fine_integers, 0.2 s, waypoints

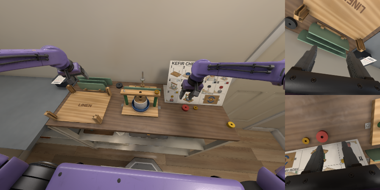R 511 -233 136, 0 0 -100, 1 100 0, 45. L 553 432 210, 40 14 -91, -35 94 0, 74. Base. Camera 126 6 604, 63 5 -78, 8 -100 0
51096,-23256,13580,-172,-31412,-59,4548,55278,43195,20979,-4794,26679,1000,7369,0,0,0

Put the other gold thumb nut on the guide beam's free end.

51264,-29051,10167,-185,-31414,20,4548,55278,43176,21001,-4795,26676,1014,7369,12,0,2
